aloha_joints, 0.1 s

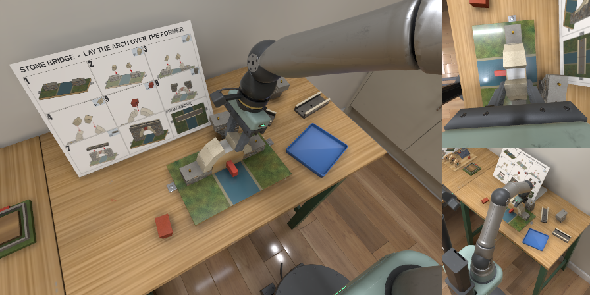R joints -15 27 -3 100 19 51 90, 543 166 102, 0 24 -97, 100 1 0, 43. Torso joints 458. Camera 247 386 598, 48 -29 -82, -48 -88 3
[-0.261, 0.476, -0.051, 1.751, 0.332, 0.891, 1.570, 0.39, 0.458]

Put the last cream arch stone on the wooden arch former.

[-0.262, 0.479, -0.050, 1.747, 0.332, 0.892, 1.571, 0.56, 0.458]
